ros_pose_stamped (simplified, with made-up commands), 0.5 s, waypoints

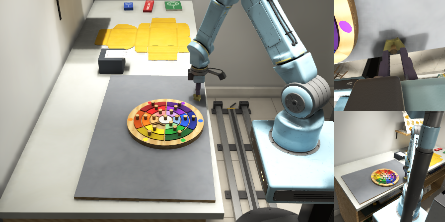R 368 -301 51, 1 0 -100, 0 -100 0, 21. Base. Camera 468 958 859, 2 -81 -58, -100 -2 0
pose: {position: {x: 0.3676, y: -0.3009, z: 0.0513}, orientation: {x: -1.000, y: 0.001, z: -0.003, w: 0.001}}
gripper: {position: 0.0211}
base: {forward: 0.0000, left: 0.0000, turn_left: 0.000}

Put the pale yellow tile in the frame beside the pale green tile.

pose: {position: {x: 0.3678, y: -0.3036, z: 0.0400}, orientation: {x: -1.000, y: 0.001, z: 0.001, w: -0.003}}
gripper: {position: 0.0000}
base: {forward: 0.0000, left: -0.0001, turn_left: 0.000}
